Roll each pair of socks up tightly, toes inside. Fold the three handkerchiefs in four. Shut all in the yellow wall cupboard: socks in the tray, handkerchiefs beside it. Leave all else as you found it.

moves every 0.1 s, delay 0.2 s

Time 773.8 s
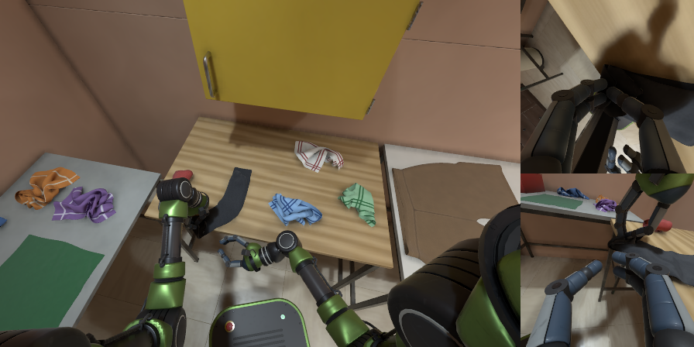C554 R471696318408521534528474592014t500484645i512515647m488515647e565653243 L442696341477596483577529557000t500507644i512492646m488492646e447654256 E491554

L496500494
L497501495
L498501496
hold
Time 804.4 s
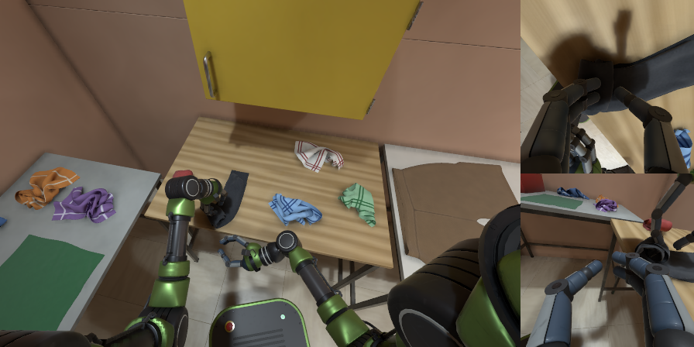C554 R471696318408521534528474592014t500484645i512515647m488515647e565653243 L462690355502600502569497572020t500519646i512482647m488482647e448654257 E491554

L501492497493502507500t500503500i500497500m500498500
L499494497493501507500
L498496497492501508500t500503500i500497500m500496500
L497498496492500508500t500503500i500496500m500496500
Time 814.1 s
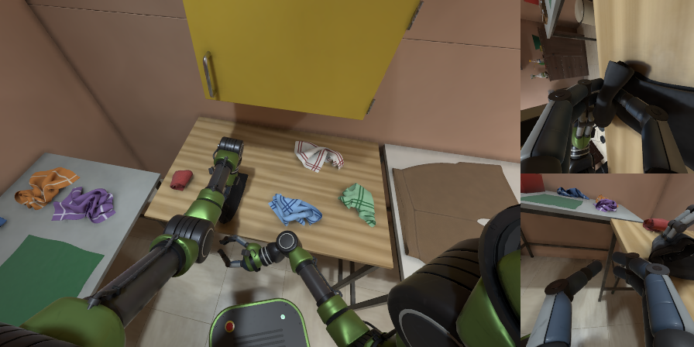C555 R466696310409521535529474592014t500484645i512515647m488515647e559653233 L457690349462560429528580553011t500514646i512488647m488485647e455631295 E491554

hold
hold
L499499499
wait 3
L500499501504500497500
L501499501509500495500i500501500
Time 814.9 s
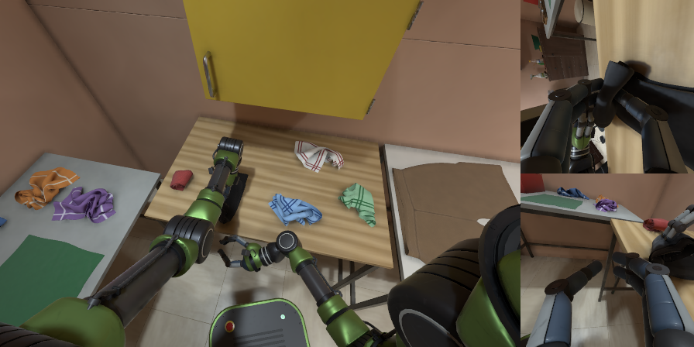C555 R466696310409521535529474592014t500484645i512515647m488515647e559653234 L457690349462560430528580553011t500514646i512488647m488485647e455631295 E491554

L501499502513500493500t500500499i500500499
L502499501515500493500t500501500i500498500m500500499
L501498502515500492500t500502500i500497500
L502499502515500492500t500504500i500494500m500497500
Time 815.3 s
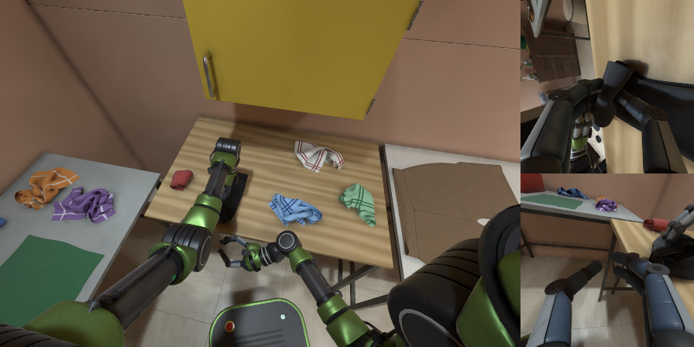C555 R466696310409521535529474592014t500484645i512515647m488515647e559653234 L458690350466569436532572561012t500515645i512488647m488485647e453634291 E491554

L502499503514500492500t500504500
L502500503514499493500t500505500i500496500m500496500
L502499504514499493500t500503500
L502500504514499493500t500503500i500497500m500497500
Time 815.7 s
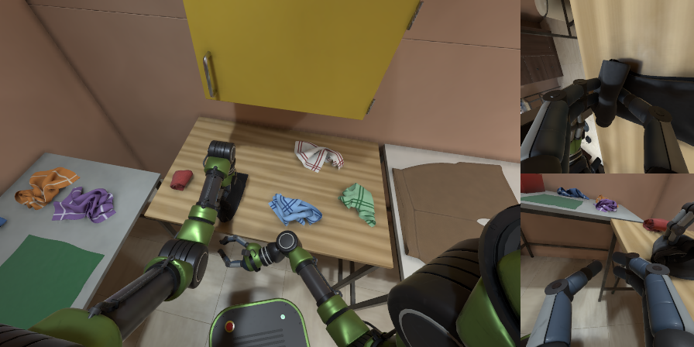C555 R466696310409521535529474592014t500484645i512515647m488515647e559653234 L459691352473581449538558572020t500519646i512482647m488483647e451640283 E491554

L502499504515499493500t500501500
L502500504515499492500
L502499503517499491500
L501499502519499490500
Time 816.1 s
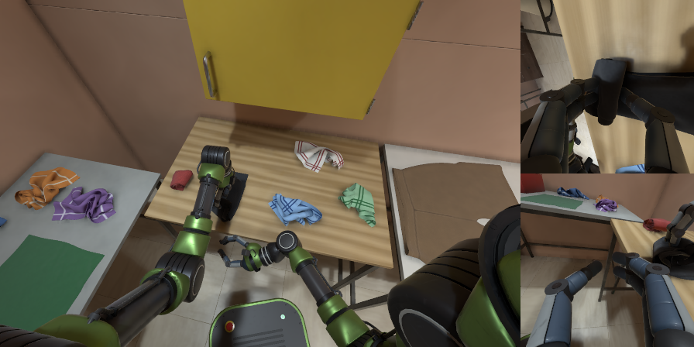C555 R466696310409521535529474592014t500484645i512515647m488515647e559653234 L459691354480591463541542581026t500522646i512479647m488480646e449644277 E491554

L501498500521499490500
L500498500522499489500
L500498500522499489500
L500499500521499490500
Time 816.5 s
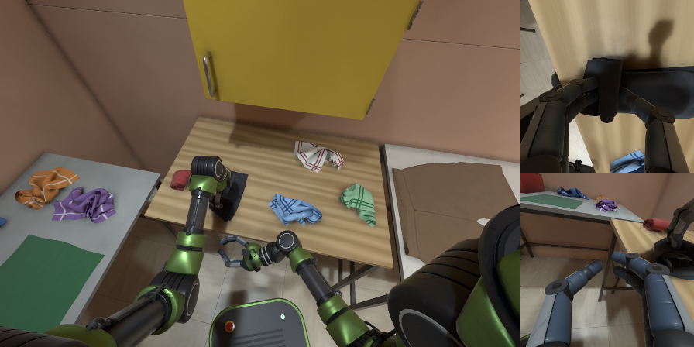C555 R466696310409521535529474592014t500484645i512515647m488515647e559653234 L460691355491598483544519588026t500522646i512479647m488479646e446649267 E491554

L500499500516499493500
L500499500509500496500
hold
hold
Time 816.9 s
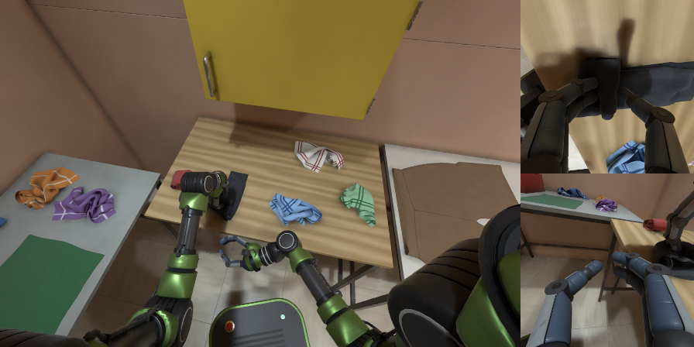C554 R471696318408521534528474592014t500484645i512515647m488515647e565653243 L465691364502600505543495590026t500522646i512479647m488479646e449653262 E491554

hold
hold
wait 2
L501497499498500501500
L501494499496500502500
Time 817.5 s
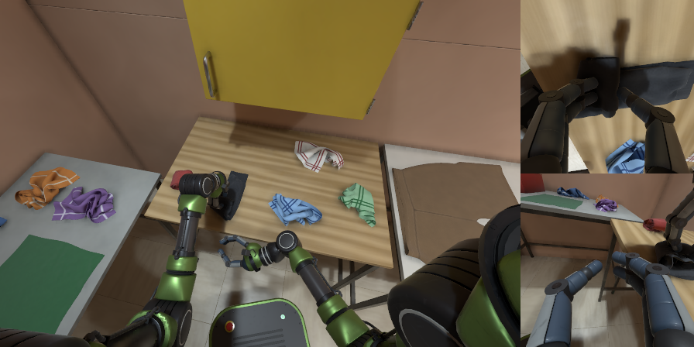C554 R471696318408521534528474592014t500484645i512515647m488515647e565653243 L465691364503600506543493590026t500522646i512479647m488479646e449653260 E491554

L502491499495501503500
L502490499494501503500
L502490499494501503500
L501490499494501503500t500504500i500496500m500496500
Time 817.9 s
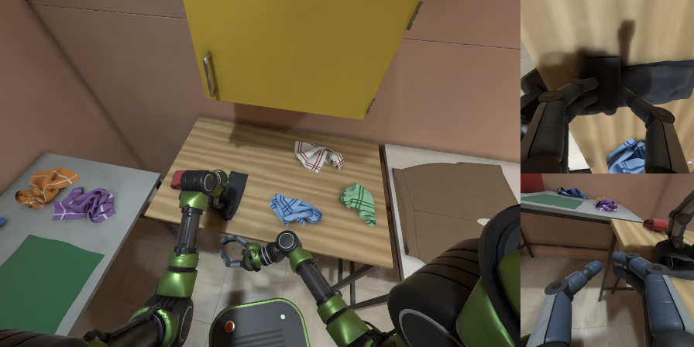C554 R471696318408521534528474592014t500484645i512515647m488515647e565653243 L466689364500600502544498590026t500522646i512479647m488479646e449653262 E491554

L501493498493501503500
L499495497492500504500m500496500
L498498495491500504500t500504500i500496500m500496500
L498498495491500505500t500504500m500496500
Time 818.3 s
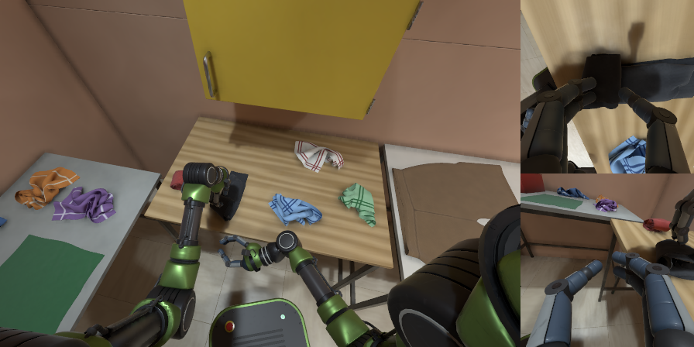C554 R471696318408521534528474592014t500484645i512515647m488515647e565653243 L466687363497600495544506589033t500525646i512476647m488476647e450652267 E491554

L498498494490500505500t500505500i500495500m500495500
L498498494491500505500
L498499494495500502500t500505500i500495500m500495500
L498500494500500500500
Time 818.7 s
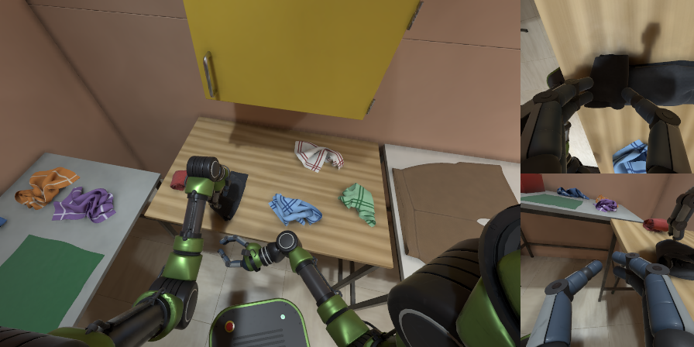C555 R466696310409521535529474592014t500484645i512515647m488515647e559653234 L460686354491598484545518588042t500530646i512471647m488471647e445650264 E491554

L497501495504500498500t500505500i500495500m500494500
L497501495506500497500m500496500
L497502494506500497500t500505500i500494500m500494500
L498502495506500497500i500496500m500497500
